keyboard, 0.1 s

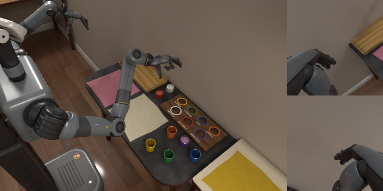R 169 732 857, 55 83 -7, 80 -51 30, 96, tips 17 -13 122, 29 106 123, 6 107 125, -13 40 67. L -370 693 1165, 0 100 0, -82 0 -58, 96, tips 17 13 122, 29 -106 123, 6 -107 125, -18 -107 121. Base. Camera 965, 3 74 68, 100 -4 0

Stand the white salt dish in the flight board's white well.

R> a8 f16 w2 i2 e2 j6
